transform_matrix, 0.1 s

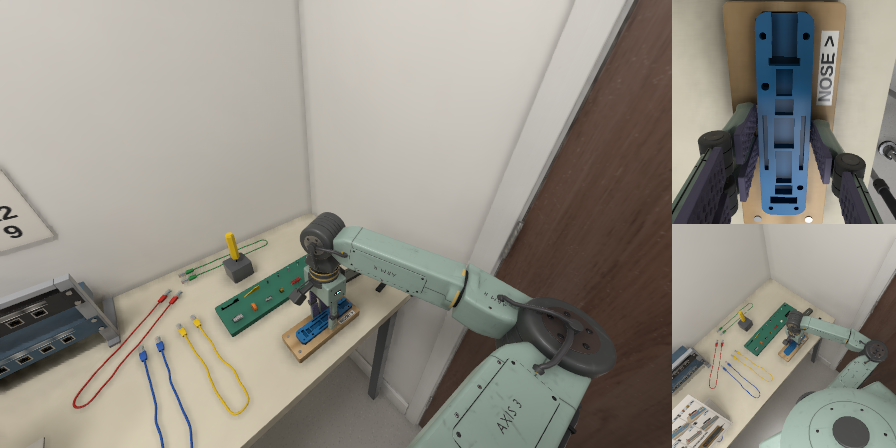R 604 -114 38, 0 1 -100, -91 -41 -1, 39. Base. Camera 240 -26 565, 79 -25 -57, -30 -95 0
matrix: 0.411 -0.912 0.001 0.604 -0.912 -0.411 0.009 -0.114 -0.008 -0.005 -1.000 0.038; gripper: 0.039
base: 0.000 0.000 0.000

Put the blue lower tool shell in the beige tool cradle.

matrix: 0.410 -0.912 0.001 0.604 -0.912 -0.410 0.010 -0.114 -0.009 -0.005 -1.000 0.038; gripper: 0.048
